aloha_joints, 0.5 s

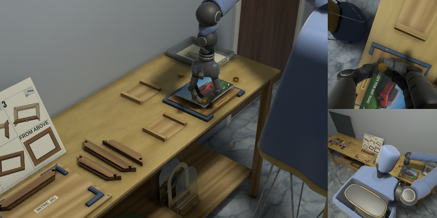R joints 102 32 -112 129 -71 -1 166, 560 -96 69, 0 1 -100, 94 33 0, 13, tips 0 -22 176, 15 14 178, -15 15 178. Torso joints 649. Base. Camera -494 1402 1253, 53 -63 -56, -76 -65 0
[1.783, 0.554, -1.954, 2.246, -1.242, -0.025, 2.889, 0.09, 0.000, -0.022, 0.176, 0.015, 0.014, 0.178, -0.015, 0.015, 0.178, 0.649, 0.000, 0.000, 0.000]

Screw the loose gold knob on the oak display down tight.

[1.788, 0.548, -1.963, 2.245, -1.238, -0.025, 2.574, 0.15, 0.000, -0.027, 0.176, 0.015, 0.020, 0.178, -0.015, 0.021, 0.178, 0.650, 0.000, 0.000, 0.000]
